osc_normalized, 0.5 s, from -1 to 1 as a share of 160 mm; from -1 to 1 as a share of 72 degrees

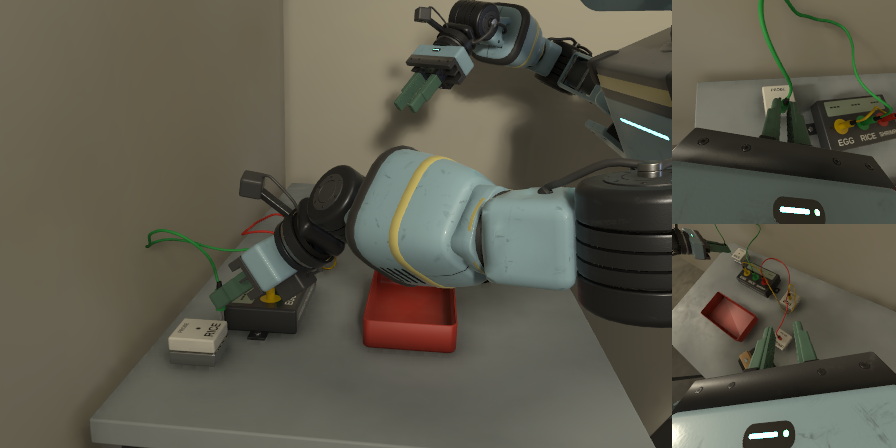R 460 -283 267, 56 47 -68, 65 -76 0, 26. L 685 180 89, 73 -30 -62, -38 -93 0, 10. Base. Camera 505 908 400, 7 -96 -29, -100 -7 1

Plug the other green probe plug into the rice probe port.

[0.000, 0.000, 0.000, 0.000, 0.000, 0.000, 0.52, 0.168, -0.046, -0.102, 0.000, 0.000, 0.000, 1.00, 0.000, 0.000, 0.000]
